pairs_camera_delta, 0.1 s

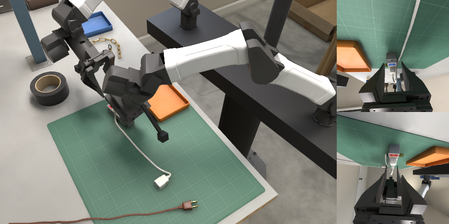R -183 -66 953, 59 81 1, 73 -54 41, 46. L -113 19 935, -42 22 88, -68 56 -46, 44. Camera 783, 1 -63 -77

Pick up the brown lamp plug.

R: position x=+7 y=-15 z=-29 rotation rx=+6.8 ry=+0.3 rz=+2.5 grip=-1 | L: position x=+10 y=+16 z=-17 rotation rx=-0.7 ry=-0.7 rz=-5.3
